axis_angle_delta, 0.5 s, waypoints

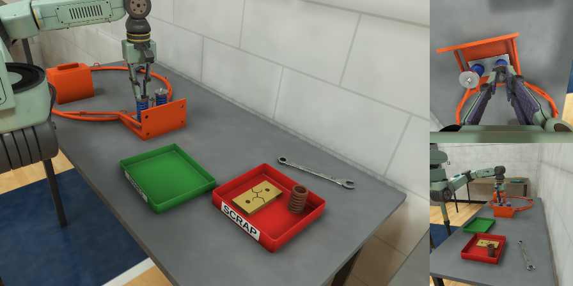R 612 241 129, 0 0 -100, -98 19 0, 16. Base. Camera 150 -565 536, 59 60 -54, 74 -67 7

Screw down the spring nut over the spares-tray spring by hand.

position: 0.0 0.1 0.0; rotation: 0.00 0.00 -1.00 7.7; gripper: 2.8
base: -0.1 0.0 0.0
